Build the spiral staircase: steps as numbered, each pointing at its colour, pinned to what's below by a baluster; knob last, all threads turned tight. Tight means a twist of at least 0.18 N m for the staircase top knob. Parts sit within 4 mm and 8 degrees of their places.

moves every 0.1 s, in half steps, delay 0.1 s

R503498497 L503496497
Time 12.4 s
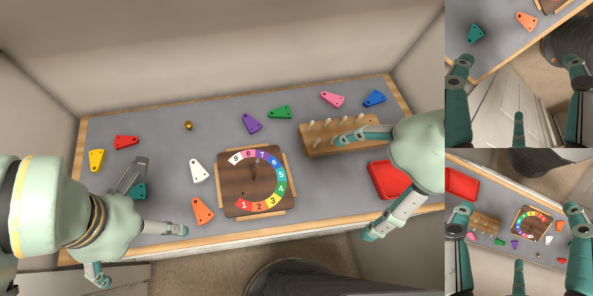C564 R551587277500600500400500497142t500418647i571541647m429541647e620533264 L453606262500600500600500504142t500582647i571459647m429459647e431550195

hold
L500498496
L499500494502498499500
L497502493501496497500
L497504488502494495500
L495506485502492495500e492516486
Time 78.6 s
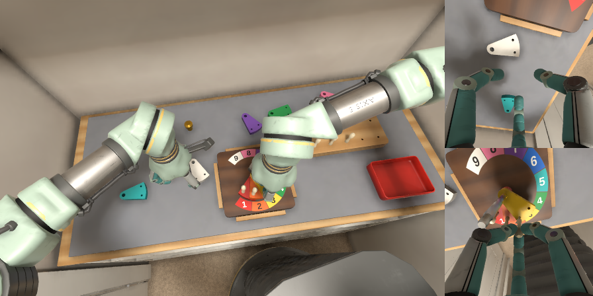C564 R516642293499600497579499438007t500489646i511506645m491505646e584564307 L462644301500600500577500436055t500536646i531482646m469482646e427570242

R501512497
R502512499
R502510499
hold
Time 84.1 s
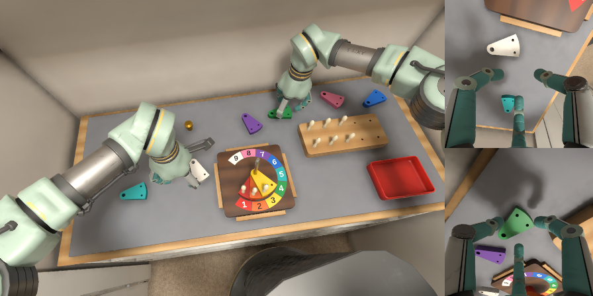C564 R540661364497600499542501409055t500465647i531518647m469518646e589586312 L462644301500600500577500436055t500536646i531482646m469482646e427570242

R503534497
hold
hold
hold
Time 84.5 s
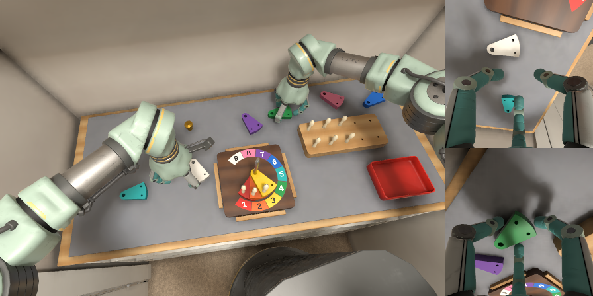C564 R540667364497600499542501409055t500465647i531518647m469518646e589590312 L462644301500600500577500436055t500536646i531482646m469482646e427570242

hold
hold
hold
R505496498
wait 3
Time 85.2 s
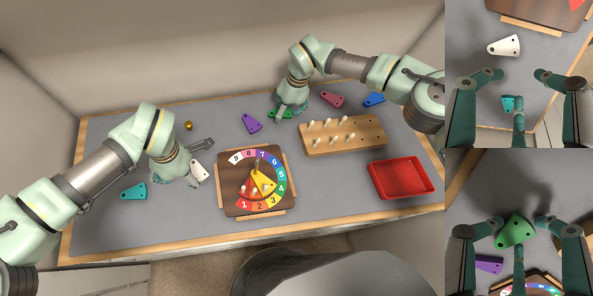C564 R541667364497600499542501409055t500465647i531518647m469518646e589590312 L462644301500600500577500436055t500536646i531482646m469482646e427570242

hold
Rt500506500i495497500m504498500
hold
Rt500506500i495497500m504498500
Rt500506500i495497500m504498500
Rt500501500i495497500m500499500
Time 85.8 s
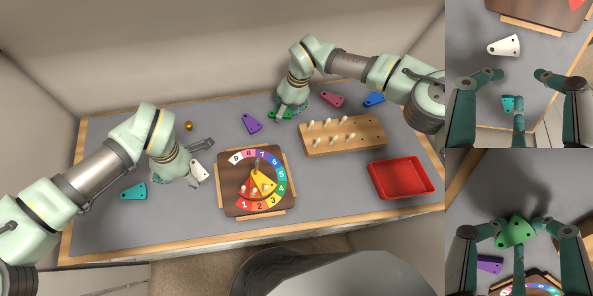C564 R541667364497600499542501409046t500470647i527515647m472516647e589590312 L462644301500600500577500436055t500536646i531482646m469482646e427570242

Rt500504498i495497498m504497498
Rt500509496i490494495m511493496
Rt500515494i485491492m517491493
Ri485490493m517490494
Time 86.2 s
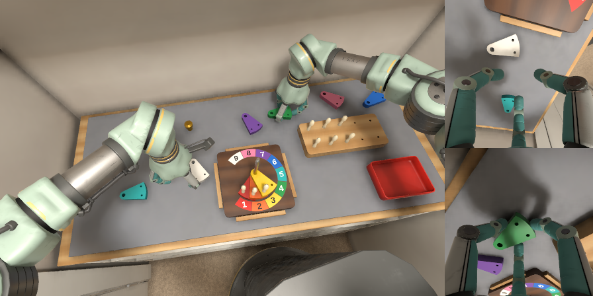C564 R541667364497600499542501409043t500471647i524515647m473515646e589590312 L462644301500600500577500436055t500536646i531482646m469482646e427570242

hold
hold
Rm515490494
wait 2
R502484495
R500462491
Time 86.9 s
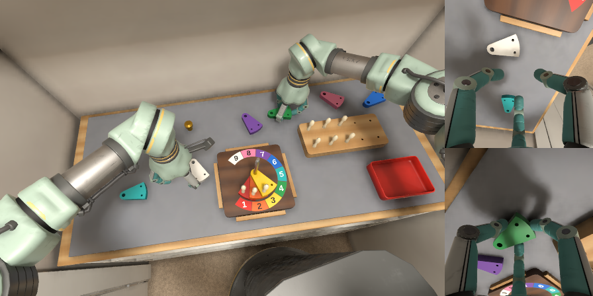C564 R541667364497600499542501409041t500472646i524514646m475515646e589590312 L462644301500600500577500436055t500536646i531482646m469482646e427570242

R494436472500506500500
R485418439500512500500
R474408404500520500500
R469406380500524500500
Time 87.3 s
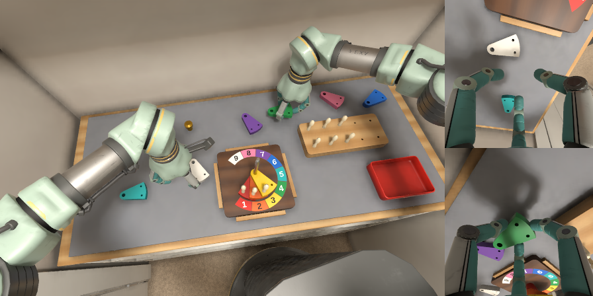C564 R539657359497600500539501408041t500472646i524514646m474515646e592584312 L462644301500600500577500436055t500536646i531482646m469482646e427570242

R464406369500526500500i487490494
R465408366500528500500
R463408365499528498500
R463408365497528499500e495428478
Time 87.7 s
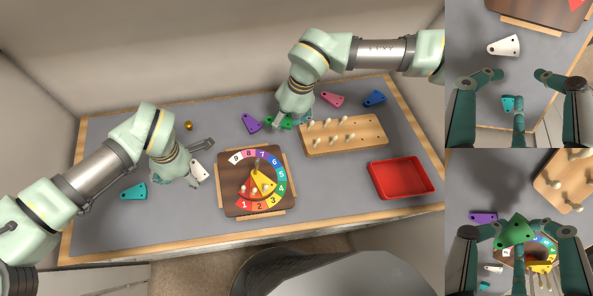C564 R533643339497600501525502403041t500472646i524514646m475515646e599571311 L462644301500600500577500436055t500536646i531482646m469482646e427570241

R463408365497528499500e485430476
R465410364498528501500i487489494m515489493e481432473
R464414369500528500500
R466420373500526500500
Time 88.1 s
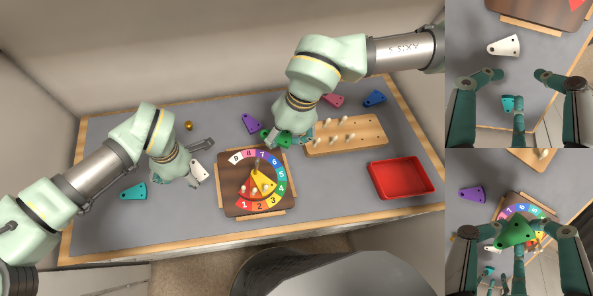C564 R527628318497600501510502401041t500472646i524514646m475515646e598559307 L462644301500600500577500436055t500536646i531482646m469482646e427570242

R472446394499522498500
R482484427498516501500
R492512459
R499518483498504501500
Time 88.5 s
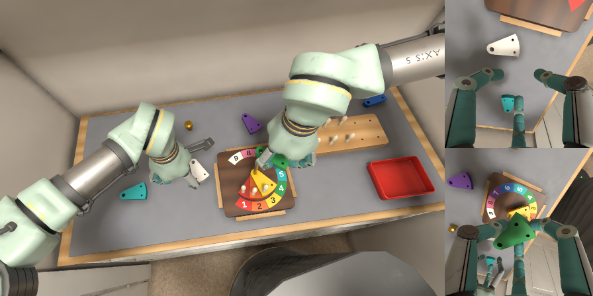C564 R522621302497600502499502400041t500472646i524514646m475515646e594551303 L462644301500600500577500436055t500536646i531482646m469482646e427570242

hold
hold
Rm514488493
hold
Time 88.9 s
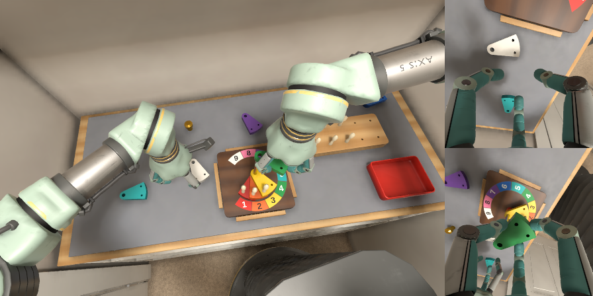C564 R522623301497600501497501400041t500472646i524514646m475515646e593553304 L462644301500600500577500436055t500536646i531482646m469482646e427570242

hold
R502502499501502502500
R500506500501504502500
R500508500501506502500
R500510500501506502500
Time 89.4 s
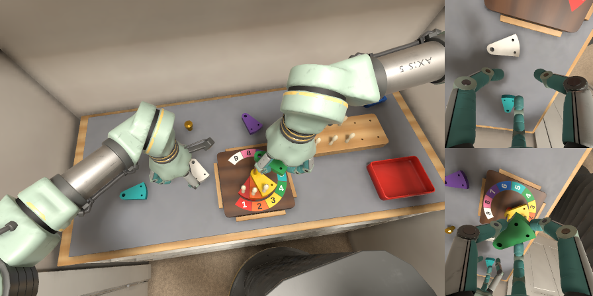C564 R521624301497600501497501400041t500471646i524514646m475515646e593553304 L462644301500600500577500436055t500536646i531482646m469482646e427570242

R502512499
R502512499
R504512498
R504512498
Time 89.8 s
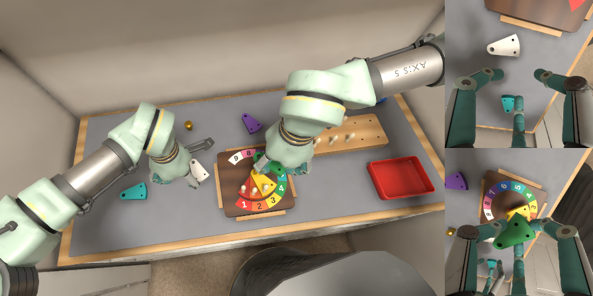C564 R521626301496600502494501400041t500471646i524514646m475515646e593554304 L462644301500600500577500436055t500536646i531482646m469482646e427570242

R503514497i488489495
R501514497
R502514499
R502512499
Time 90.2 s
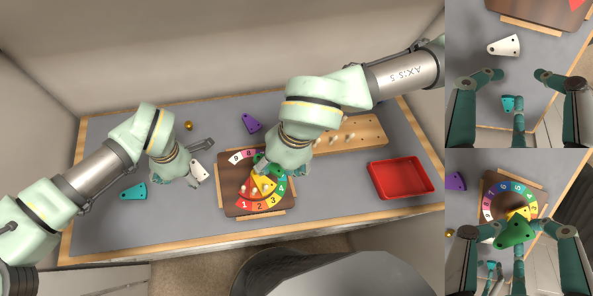C564 R521628301496600502494502400041t500471646i524513646m475514646e593556305 L462644301500600500577500436055t500536646i531482646m469482646e427570242

R504508498
hold
hold
hold
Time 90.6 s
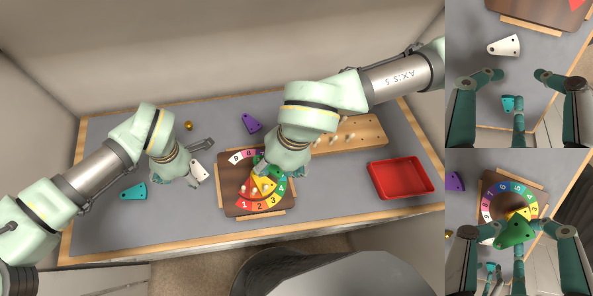C564 R521630301496600502494502400041t500471646i524513646m475514646e592557306 L462644301500600500577500436055t500536646i531482646m469482646e427570242

R502516499
R502534499m513488494
R504558498
R503570497
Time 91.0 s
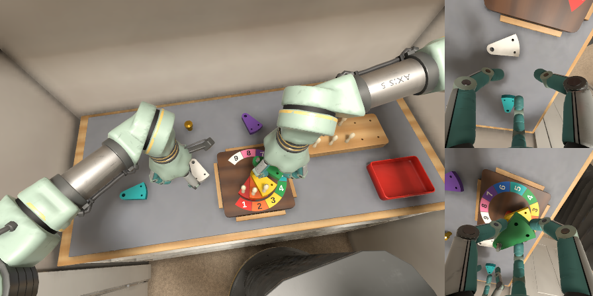C564 R521633301496600502494502400041t500471646i524513646m475514646e592558306 L462644301500600500577500436055t500536646i531482646m469482646e427570242

R504576498
R504576498
R502566499
R502552499
